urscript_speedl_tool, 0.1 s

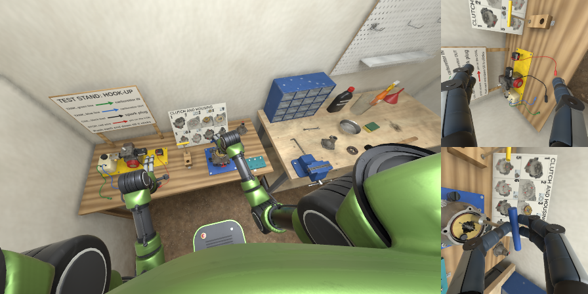R -30 734 503, -42 57 70, -29 -82 49, 8, tips 0 -12 144, 12 12 146, -12 13 146. L -327 687 285, -21 64 74, 18 76 -62, 126, tips 0 75 145, 12 -74 147, -12 -74 147. Base. Head -12 58. Camera 1834, 0 85 53, 100 0 0

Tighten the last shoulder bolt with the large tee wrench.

speedl(in_tool([-0.004, 0.024, -0.019, 0.00, 0.00, 0.00]), a=5) # right
rq_move(255) # right
set_thumb([0.000, 0.000, 0.000]) # right
set_index([0.000, 0.000, 0.000]) # right
set_middle([0.000, 0.000, 0.000]) # right
speedl(in_tool([0.000, 0.000, 0.000, 0.00, 0.00, 0.00]), a=5) # left
rq_move(0) # left
set_thumb([0.000, 0.000, 0.000]) # left
set_index([0.000, 0.000, 0.000]) # left
set_middle([0.000, 0.000, 0.000]) # left
set_base([0.000, 0.000, 0.00])
set_head([0.00, 0.00])
